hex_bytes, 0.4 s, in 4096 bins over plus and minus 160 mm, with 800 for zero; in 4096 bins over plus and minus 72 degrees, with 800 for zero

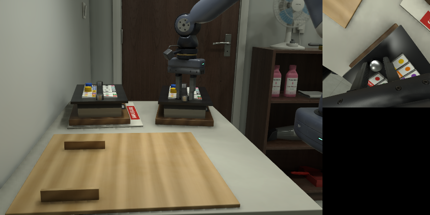R 83 212 1064, 0 100 -1, -88 1 47, 34. Base. Camera 308, 1 23 97, 100 -2 0

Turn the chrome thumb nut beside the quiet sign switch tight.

8007F28057FB7F824FB1C800800800
